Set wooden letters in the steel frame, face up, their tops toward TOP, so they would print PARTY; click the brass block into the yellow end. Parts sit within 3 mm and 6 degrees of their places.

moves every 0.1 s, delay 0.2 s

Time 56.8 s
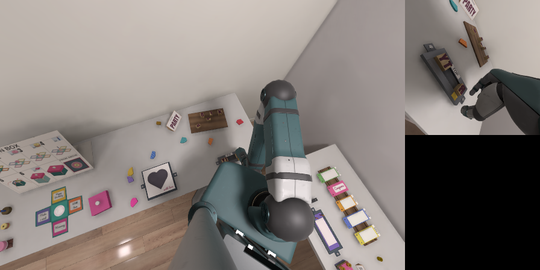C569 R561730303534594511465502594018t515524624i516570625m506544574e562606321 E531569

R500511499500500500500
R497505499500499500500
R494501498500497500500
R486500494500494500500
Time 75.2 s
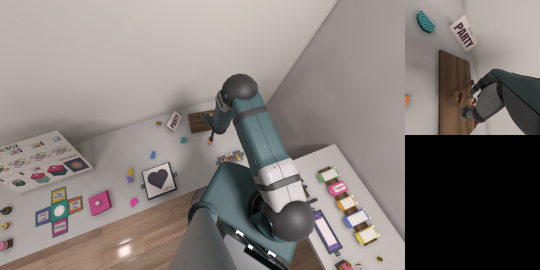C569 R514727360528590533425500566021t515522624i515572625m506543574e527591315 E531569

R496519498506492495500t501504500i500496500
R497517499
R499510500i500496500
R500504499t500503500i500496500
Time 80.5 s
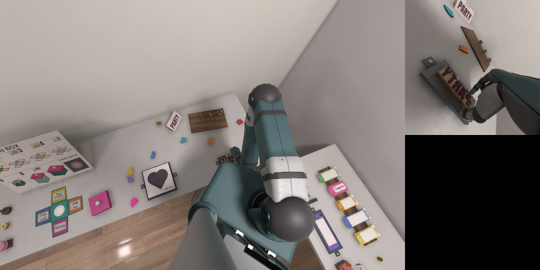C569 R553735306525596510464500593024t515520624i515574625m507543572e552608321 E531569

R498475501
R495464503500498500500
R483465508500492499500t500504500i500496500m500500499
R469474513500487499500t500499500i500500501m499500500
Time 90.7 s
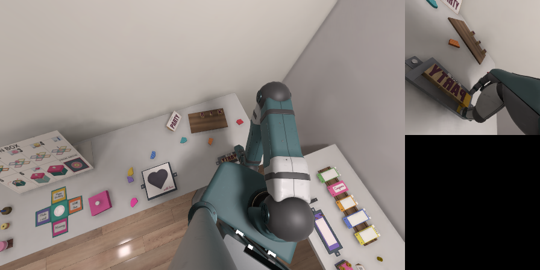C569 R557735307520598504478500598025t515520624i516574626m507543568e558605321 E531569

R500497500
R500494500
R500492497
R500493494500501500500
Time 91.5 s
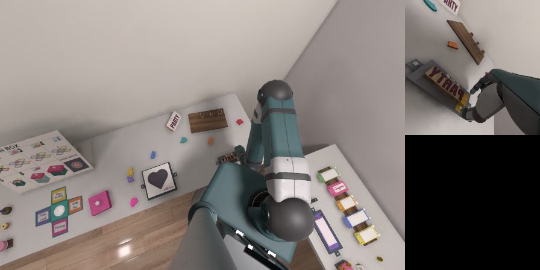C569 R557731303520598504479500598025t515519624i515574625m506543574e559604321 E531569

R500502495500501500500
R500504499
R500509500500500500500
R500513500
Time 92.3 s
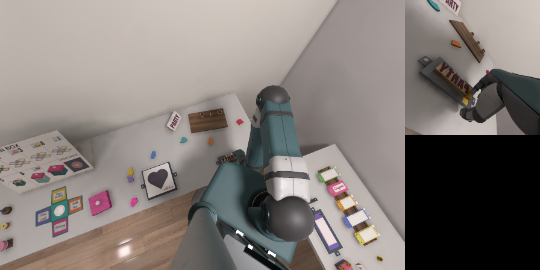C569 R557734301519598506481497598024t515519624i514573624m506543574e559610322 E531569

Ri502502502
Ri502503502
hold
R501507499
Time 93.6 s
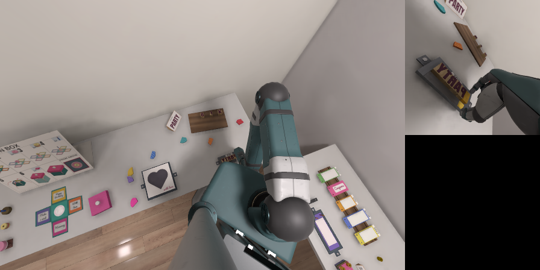C569 R556733305526596509469500595025t515519624i516575626m506543574e556606321 E531569

Rt500503500i500495500
R500502500500500500500t500503500i500496500
Rt500503500i500496500
Rt500504500i500495500
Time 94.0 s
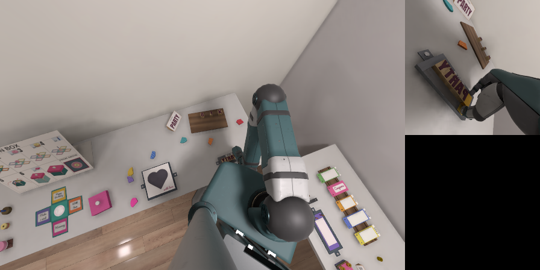C569 R556735307528595510465500594017t516524624i516568625m506543574e556608321 E531569

Ri499500500
R500499499t499500500i500498500
Rt500504499i501494498m500500499
R500499500t500508498i501489497m501500497
Rt500509498i501489497
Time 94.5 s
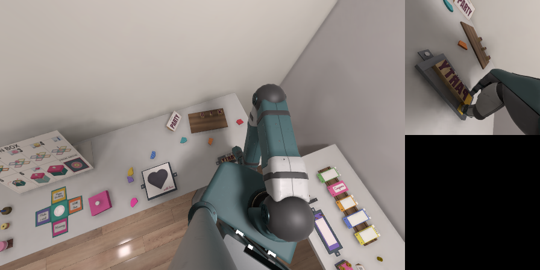C569 R556735306528595510465500594014t515526624i515567626m506543574e556608321 E531569

Rt500510498i501489497m500500497
Rt500507498i501492498m500500498
R500500500t500502500i500497500m499500500
Rt500498500i500501500m500500502
Rt500496500i500503500
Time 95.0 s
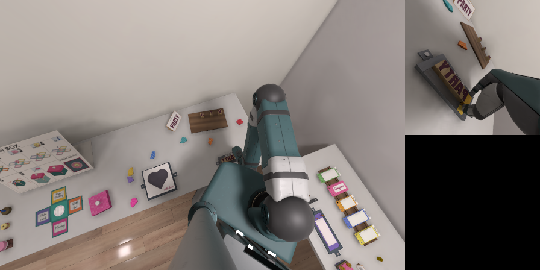C569 R556735307528595510465500594013t515527624i515566626m506543571e556608321 E531569

Rt500495500i500505500
R500498500t500488500i500514500m500500501
R500494500t500490500i500511500m500500502
R500482500t500493500
R500471500
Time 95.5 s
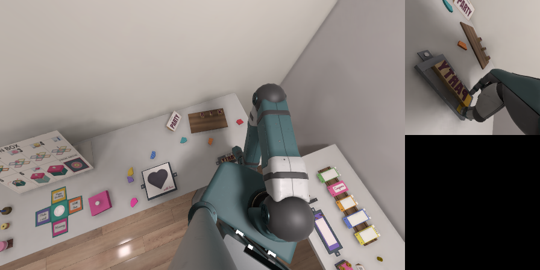C569 R556734307528595510465500594029t515517624i515578626m506543572e556607321 E531569

R501464506
R501465513
R501475517
R501487517
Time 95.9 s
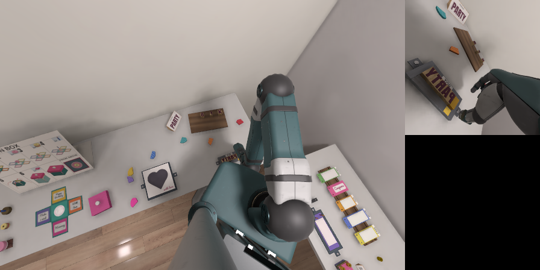C569 R556721309528595511465500594032t515514624i515580626m506543574e556591320 E531569

R501495512
hold
Rm500500501
hold
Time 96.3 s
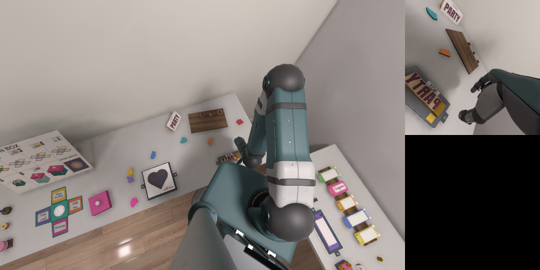C569 R556717314528595510465500594032t515514624i515580626m506543574e556584318 E531569

hold
hold
hold
hold
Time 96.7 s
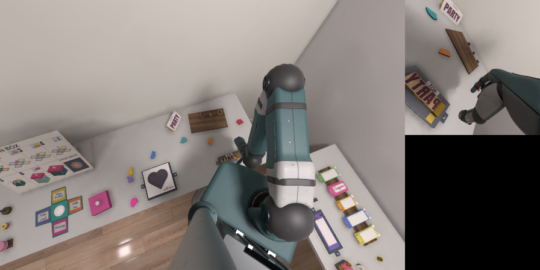C569 R556717314528595510465500594032t515514624i515580626m506543575e556584318 E531569

hold
hold
hold
hold
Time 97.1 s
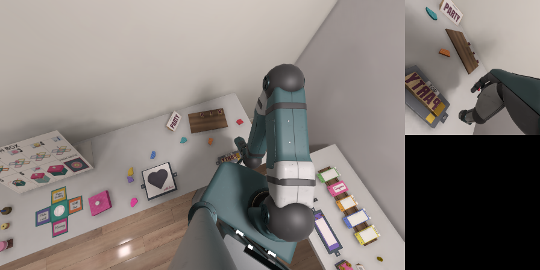C569 R556717314528595510465500594032t515514624i515580626m506543575e556584318 E531569

done
